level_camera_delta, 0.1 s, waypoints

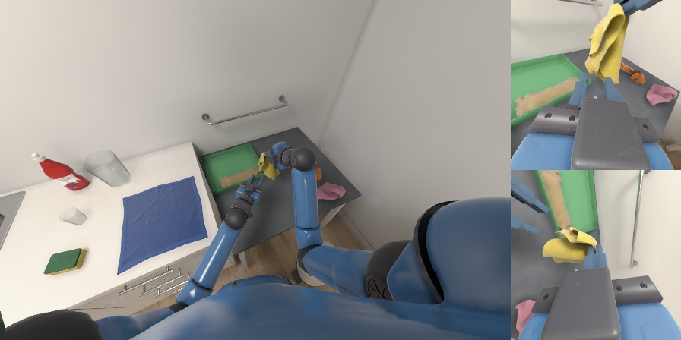R 57 529 500, -40 61 68, -30 -79 53, 2. L 8 633 440, 34 20 92, 94 1 -35, 32. Base. Head -10 52. Camera 1611, 0 79 61, 100 0 0

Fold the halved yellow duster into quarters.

R500501501499500499502 L505505510502487499500
